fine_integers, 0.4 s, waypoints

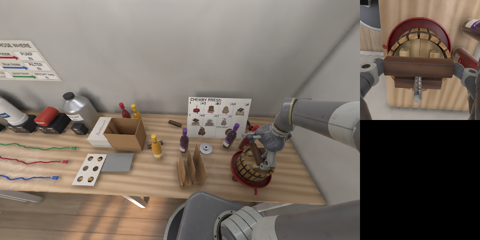R 404 -75 264, 0 0 -100, 95 31 -1, 103, tips 0 -66 176, 30 102 174, 0 60 178, -30 94 176. Base. Camera 14 182 841, 61 21 -76, 32 -95 0
40434,-7471,26401,-18410,-25441,94,10330,0,-6625,17571,3034,10193,17400,0,6035,17803,-3034,9440,17613,0,0,0

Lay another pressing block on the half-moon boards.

40805,-8625,23088,-18214,-25630,-2,8807,0,-4141,17514,3034,10860,16981,0,2300,17320,-3034,9447,17607,-8,1,2
